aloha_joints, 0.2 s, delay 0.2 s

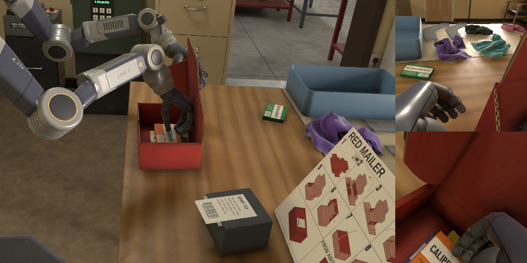R joints 7 50 -60 68 25 -71 35, 579 2 59, -12 -2 -99, 97 22 -12, 11, tips 15 34 125, 21 60 125, 4 60 126, -12 60 122, -27 63 109. L joints 30 40 -37 72 53 -61 17, 631 129 135, 1 -64 -77, -100 -2 -1, 50, tips 12 -16 124, 21 -81 126, 4 -81 125, -13 -82 122, -27 -84 109. Torso joints 607. Base. Camera 447 -1111 675, 16 86 -49, 99 -13 9
[0.517, 0.701, -0.639, 1.263, 0.923, -1.066, 0.301, 0.52, 0.012, -0.016, 0.124, 0.021, -0.081, 0.126, 0.004, -0.081, 0.125, -0.013, -0.082, 0.122, -0.027, -0.084, 0.109, 0.129, 0.878, -1.042, 1.181, 0.442, -1.247, 0.610, 0.12, 0.015, 0.034, 0.125, 0.021, 0.060, 0.125, 0.004, 0.060, 0.126, -0.012, 0.060, 0.122, -0.027, 0.063, 0.109, 0.607, 0.000, 0.000, 0.000]

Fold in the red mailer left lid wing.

[0.481, 0.745, -0.675, 1.301, 0.895, -1.080, 0.420, 0.63, 0.017, -0.005, 0.125, 0.021, -0.081, 0.126, 0.004, -0.081, 0.125, -0.013, -0.082, 0.122, -0.027, -0.084, 0.109, 0.122, 0.874, -1.046, 1.156, 0.446, -1.241, 0.606, 0.21, 0.016, 0.034, 0.124, 0.021, 0.073, 0.128, 0.004, 0.064, 0.128, -0.012, 0.061, 0.122, -0.027, 0.062, 0.109, 0.606, 0.000, 0.000, 0.000]
